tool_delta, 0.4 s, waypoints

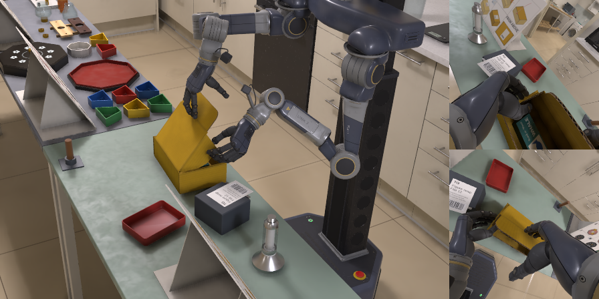R -23 889 1690, 36 92 17, -83 40 -38, 96, tips 15 -11 123, 21 105 125, 4 105 125, -13 105 122, -28 102 104. L -14 982 1585, -86 50 7, -6 -25 97, 17, tips 15 -29 125, 20 -61 126, 4 -60 125, -13 -61 121, -28 -63 109. Base. Camera 1118, 1 53 85, 100 -2 0

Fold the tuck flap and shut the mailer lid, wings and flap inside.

R500505505509500500500t500500500i500500500m500500500r500501500l500502499 L494500475500500500528t500513500i500484500m500484501r500484500l500484500 B500500500
